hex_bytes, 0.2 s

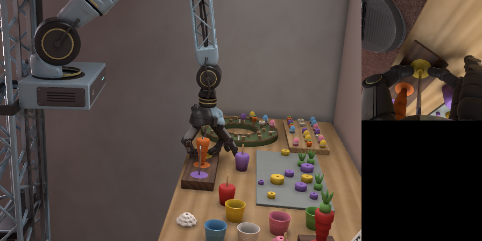R 104 602 1583, -1 100 0, 92 0 40, 29, tips 0 -29 158, 30 108 170, 0 23 160, -30 109 169. Base. Camera 636, 1 29 96, 100 -3 0

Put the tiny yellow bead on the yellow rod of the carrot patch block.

800800800800800800A5B8007858338008427C580083980A8008487C1800800800
